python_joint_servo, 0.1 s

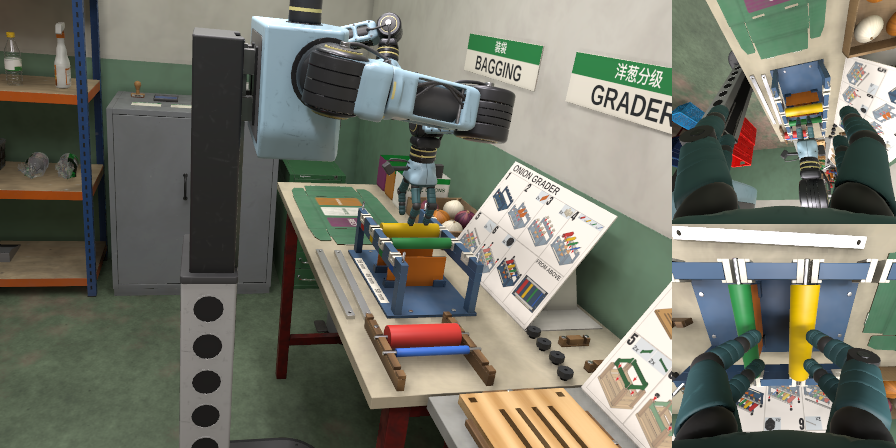R joints 83 -1 -103 90 82 -76 1, 361 103 168, 1 2 -100, -3 100 2, 45, tips 19 -31 131, 19 31 130, -19 30 131, -19 -31 131. L joints 138 101 -122 115 -67 104 12, 334 370 360, -8 -39 -92, 98 -21 0, 112, tips 19 66 131, 19 -66 131, -19 -66 131, -19 66 131. Torso joints 813. Base. Camera -126 -1148 620, 22 91 -35, 98 -20 10
right.servo_j([1.446, -0.024, -1.801, 1.563, 1.426, -1.319, 0.018])
right.gripper.move(0.045)
right.move_thumb(0.019, -0.031, 0.131)
right.move_index(0.019, 0.031, 0.130)
right.move_middle(-0.019, 0.030, 0.131)
right.move_ring(-0.019, -0.031, 0.131)
left.servo_j([2.417, 1.754, -2.129, 2.013, -1.164, 1.817, 0.205])
left.gripper.move(0.112)
left.move_thumb(0.019, 0.066, 0.131)
left.move_index(0.019, -0.066, 0.131)
left.move_middle(-0.019, -0.066, 0.131)
left.move_ring(-0.019, 0.066, 0.131)
torso.move(0.813)
base.move(0.000, 0.000, 0.000)

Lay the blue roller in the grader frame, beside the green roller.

right.servo_j([1.510, 0.300, -1.798, 1.917, 1.417, -1.277, 0.040])
right.move_index(0.019, 0.031, 0.131)
right.move_middle(-0.019, 0.031, 0.131)
left.servo_j([2.420, 1.751, -2.125, 2.013, -1.160, 1.822, 0.210])
torso.move(0.811)
